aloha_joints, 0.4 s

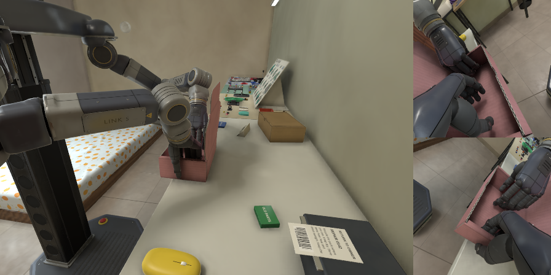R joints 41 75 -90 85 96 -69 -49, 479 -108 824, -1 -14 -99, 3 99 -14, 6, tips 16 42 123, 21 62 125, 4 65 124, -12 63 121, -28 66 109. L joints 32 59 -69 86 78 -79 -41, 478 44 839, -1 4 -100, -9 100 4, 45, tips 15 -19 124, 22 -84 126, 4 -75 126, -12 -75 121, -28 -77 109. Torso joints 504. Base. Camera 636 -590 1149, -15 91 -39, 99 17 1
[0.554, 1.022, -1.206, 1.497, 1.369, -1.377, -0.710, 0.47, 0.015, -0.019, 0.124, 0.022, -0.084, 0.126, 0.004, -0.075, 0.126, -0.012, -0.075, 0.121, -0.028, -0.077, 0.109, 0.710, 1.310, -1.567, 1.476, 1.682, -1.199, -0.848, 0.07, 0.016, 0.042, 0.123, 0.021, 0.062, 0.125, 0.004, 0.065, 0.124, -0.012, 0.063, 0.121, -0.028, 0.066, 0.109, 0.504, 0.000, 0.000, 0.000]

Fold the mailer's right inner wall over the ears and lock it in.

[0.682, 1.086, -1.132, 1.671, 1.418, -1.484, -0.540, 0.42, 0.015, -0.020, 0.124, 0.021, -0.075, 0.125, 0.004, -0.074, 0.125, -0.012, -0.076, 0.121, -0.028, -0.077, 0.109, 0.683, 1.308, -1.552, 1.419, 1.690, -1.209, -0.882, 0.00, 0.017, 0.054, 0.118, 0.020, 0.053, 0.122, 0.004, 0.064, 0.124, -0.012, 0.062, 0.121, -0.028, 0.065, 0.109, 0.505, 0.000, 0.000, 0.000]
